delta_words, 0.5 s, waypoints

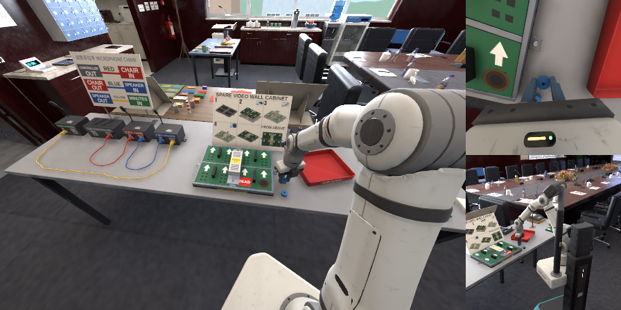R 237 592 419, 1 100 1, 97 -1 25, 27. Base. Camera 1428, 0 71 70, 100 0 0

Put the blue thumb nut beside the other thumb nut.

R down 4 cw 2 close 27 B500500500
